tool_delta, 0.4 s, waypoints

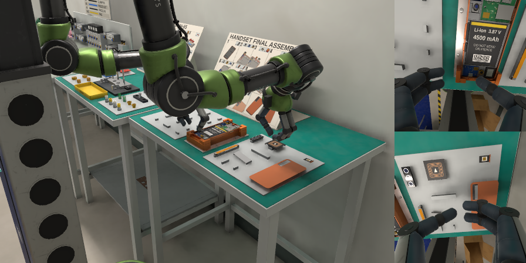R 211 449 905, 0 100 0, 60 0 -80, 10, tips 0 -14 130, 12 12 131, -12 13 131. L -22 480 1047, 1 100 -1, 60 -1 -80, 52, tips 0 35 133, 12 -34 134, -12 -34 134. Base. Camera 527, -1 43 90, 100 2 0

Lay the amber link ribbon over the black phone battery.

R436391552500500500499t500500500i500499499m500500500 L579365475501500500501t500500500i500500500m500500500 B500500500
